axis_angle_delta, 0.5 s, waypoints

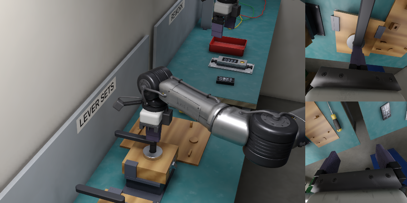R 518 40 314, 0 0 -100, 0 -100 0, 94. L 479 548 166, 1 0 -100, 25 -97 0, 0. Camera -11 1336 861, 45 -72 -53, -84 -55 3

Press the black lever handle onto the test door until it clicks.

right position: -0.1 -0.2 -0.1; rotation: -0.75 0.64 -0.16 0.1
left position: -0.4 -0.2 -1.9; rotation: 0.10 0.99 0.09 0.4
